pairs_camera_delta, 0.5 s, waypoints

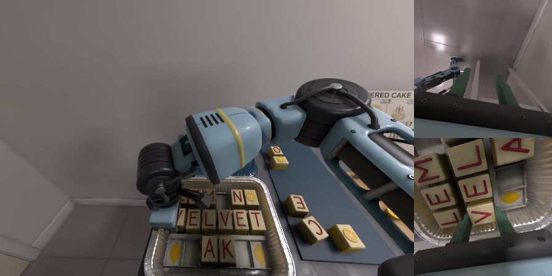R -87 216 376, 0 78 63, -2 63 -78, 44. L -415 195 229, 0 78 63, 1 -63 78, 50. Base. Head -10 38. Camera 454, 0 -78 -62

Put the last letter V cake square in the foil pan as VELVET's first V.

R: position x=+0 y=+9 z=+7 grip=+11 | L: position x=+0 y=+0 z=+0
